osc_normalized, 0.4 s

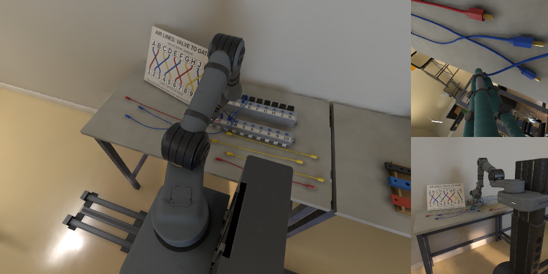R 241 -374 55, 59 45 -67, -54 -41 -74, 18. Base. Camera -37 100 800, 19 -54 -82, -95 -32 0

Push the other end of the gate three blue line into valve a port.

[-0.008, -0.041, 0.169, -0.106, 0.127, 0.011, 1.00, 0.000, 0.000, 0.000]
